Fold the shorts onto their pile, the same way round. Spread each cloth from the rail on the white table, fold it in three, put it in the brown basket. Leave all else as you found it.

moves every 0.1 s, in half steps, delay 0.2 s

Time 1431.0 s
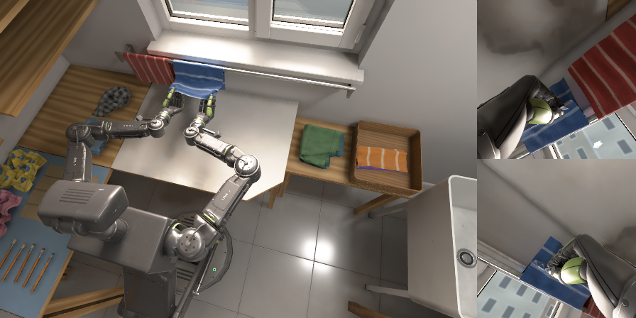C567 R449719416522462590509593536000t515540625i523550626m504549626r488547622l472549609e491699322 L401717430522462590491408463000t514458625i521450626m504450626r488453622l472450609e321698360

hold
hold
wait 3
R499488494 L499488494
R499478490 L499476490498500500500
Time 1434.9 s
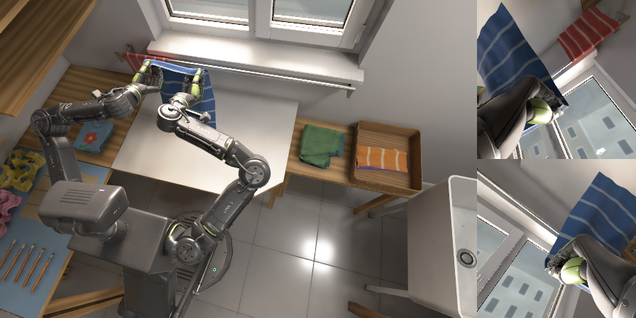C567 R452654392523474594506596526000t515540625i523550625m504549626r488547622l472549609e496663307 L403653406523474594493403475000t514458625i521450626m504450626r488453622l472450609e324660351

R500498498
hold
hold
hold
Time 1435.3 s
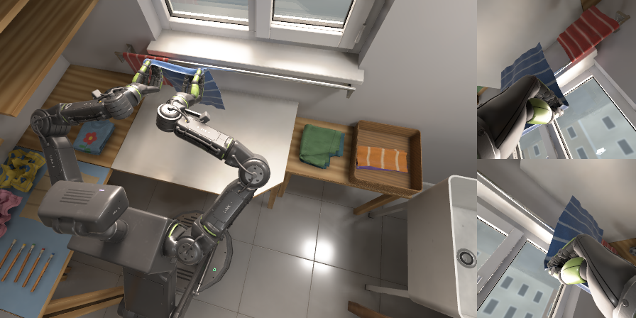C567 R452654392523474594506597525000t515540625i523550625m504549626r488547622l472549609e496663307 L403653406523474594493403475000t514458625i521450626m504450626r488453622l472450609e324660351

hold
hold
hold
hold
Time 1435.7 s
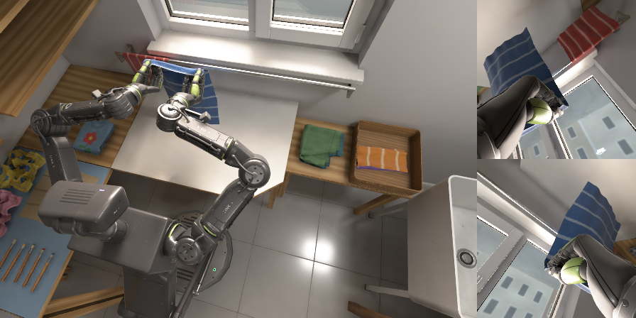C567 R452654392523474594506597525000t515540625i523550625m504549626r488547622l472549609e496663307 L403653406523474594493403475000t514458625i521450626m504450626r488453622l472450609e324660351

hold
hold
hold
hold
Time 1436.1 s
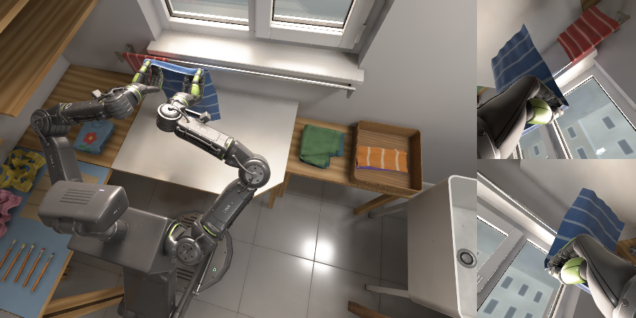C567 R452654392523474594506597525000t515540625i523550625m504549626r488547622l472549609e496663307 L403653406523474594493403475000t514458625i521450626m504450626r488453622l472450609e324660351

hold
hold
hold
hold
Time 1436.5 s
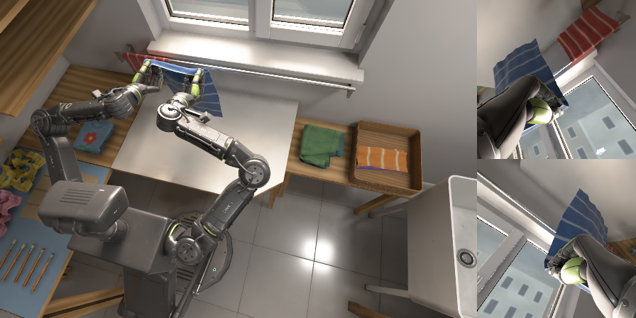C567 R452654392523474594506597525000t515540625i523550625m504549626r488547622l472549609e496663307 L403653406523474594493403475000t514458625i521450626m504450626r488453622l472450609e324660351

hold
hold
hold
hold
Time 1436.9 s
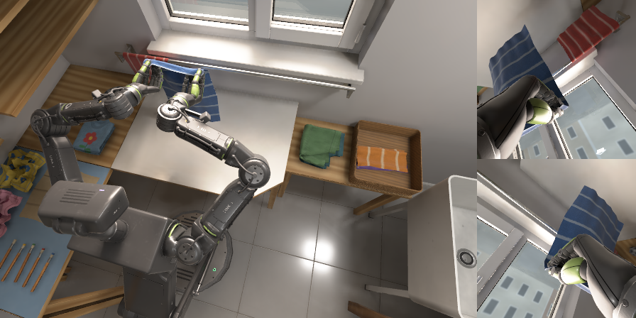C567 R452654392523474594506597525000t515540625i523550625m504549626r488547622l472549609e496663307 L403653406523474594493403475000t514458625i521450626m504450626r488453622l472450609e324660351

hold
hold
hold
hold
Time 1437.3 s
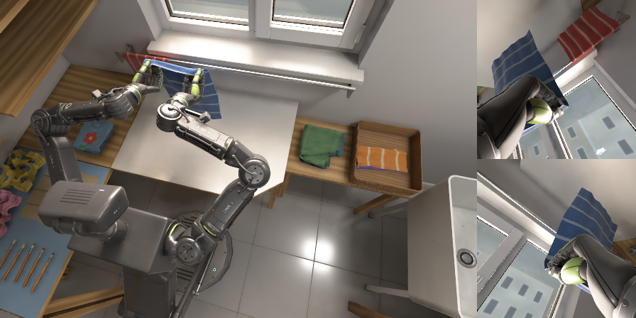C567 R452654392523474594506597525000t515540625i523550625m504549626r488547622l472549609e496663307 L403653406523474594493403475000t514458625i521450626m504450626r488453622l472450609e324660351

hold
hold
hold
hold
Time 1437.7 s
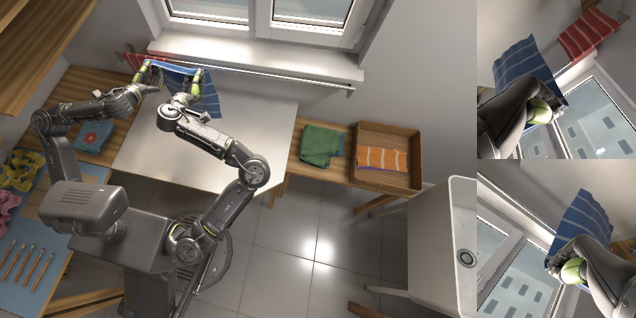C567 R452654392523474594506597525000t515540625i523550625m504549626r488547622l472549609e496663307 L403653406523474594493403475000t514458625i521450626m504450626r488453622l472450609e324660351

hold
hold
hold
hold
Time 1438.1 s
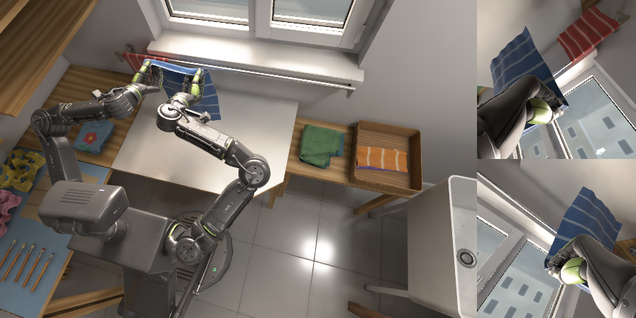C567 R452654392523474594506597525000t515540625i523550625m504549626r488547622l472549609e496663307 L403653406523474594493403475000t514458625i521450626m504450626r488453622l472450609e324660351

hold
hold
B499497500
B494489500
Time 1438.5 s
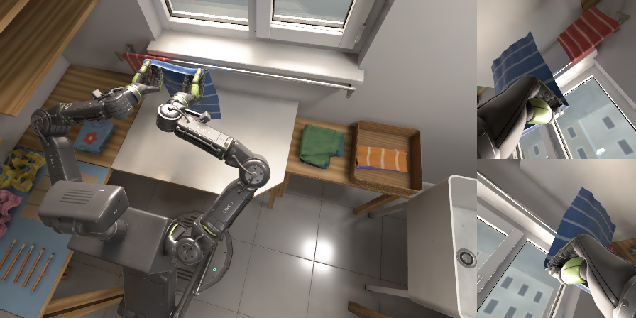C567 R452654392523474594506597525000t515540625i523550625m504549626r488547622l472549609e496663307 L403653406523474594493403475000t514458625i521450626m504450626r488453622l472450609e324660351

L502496496 B488477501
B482465501
B477456500
B473450500
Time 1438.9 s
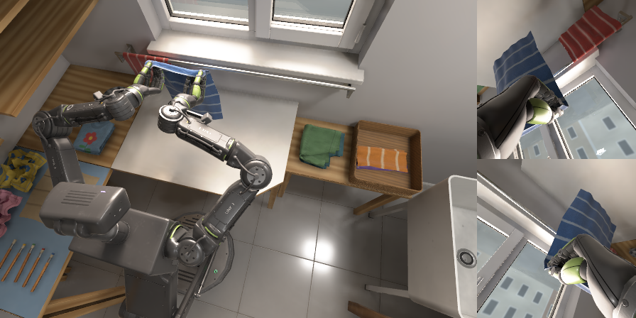C567 R455654388523474594506597525000t515540625i523550625m504549626r488547622l472549609e504663300 L407653402522474594493403475000t514458625i521450626m504450626r488453622l472450609e331660344

B472447501
B474450501
B478457501
B482466501
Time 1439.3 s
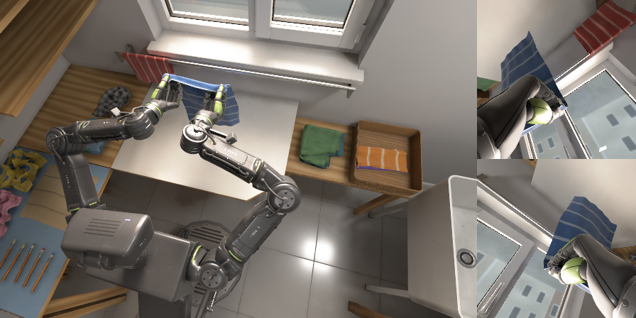C567 R476654369523474594506597525000t515540625i523550625m504549626r488547622l472549609e522663284 L428652384523474594494404475000t514458625i521450626m504450626r488453622l472450609e350660327

B488476501
B494489500
hold
hold
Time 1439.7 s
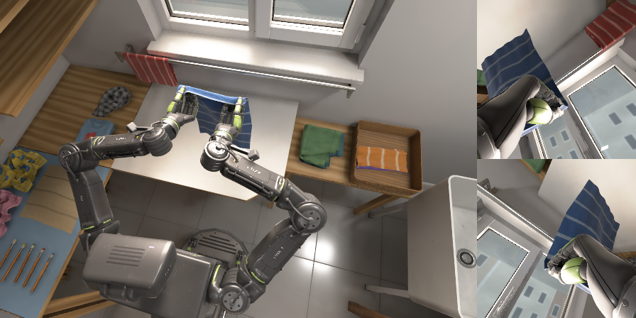C567 R487654360523474594506597525000t515540625i523550625m504549626r488547622l472549609e531663276 L439652374522474594494403475000t514458625i521450626m504450626r488453622l472450609e358661319

hold
hold
hold
hold
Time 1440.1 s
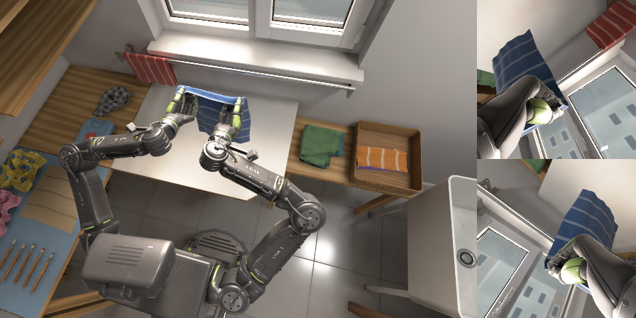C567 R486654361523474594506597525000t515540625i523550625m504549626r488547622l472549609e531663276 L437653375522474594493403475000t514458625i521450626m504450626r488453622l472450609e359660319

hold
hold
hold
hold
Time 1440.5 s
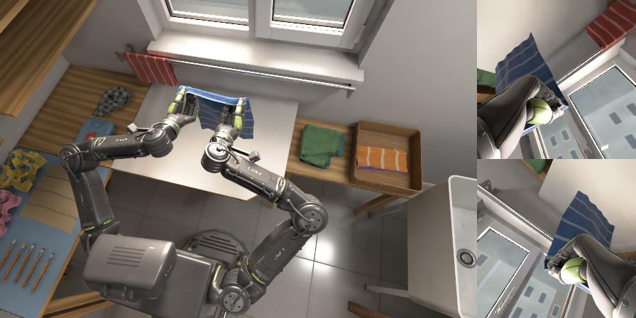C567 R487654360523474594506597525000t515540625i523550625m504549626r488547622l472549609e532663276 L438653374522474594494403475000t514458625i521450626m504450626r488453622l472450609e359660319

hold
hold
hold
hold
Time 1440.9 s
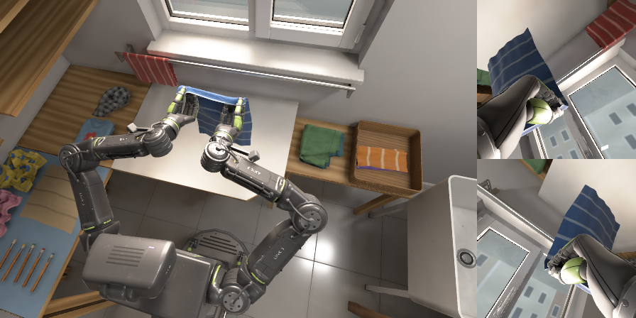C567 R487654360523474594506597525000t515540625i523550625m504549626r488547622l472549609e531663276 L438653374522474594494403475000t514458625i521450626m504450626r488453622l472450609e359660319

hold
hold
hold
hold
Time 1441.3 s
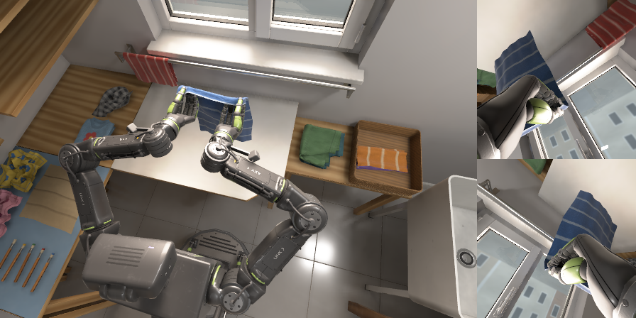C567 R487654360523474594506597525000t515540625i523550625m504549626r488547622l472549609e531663276 L438653374522474594494403475000t514458625i521450626m504450626r488453622l472450609e359660319

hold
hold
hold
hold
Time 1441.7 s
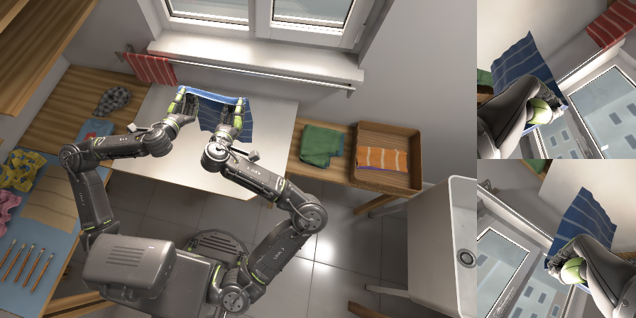C567 R487654360523474594506597525000t515540625i523550625m504549626r488547622l472549609e531663276 L438653374522474594494403475000t514458625i521450626m504450626r488453622l472450609e359660319

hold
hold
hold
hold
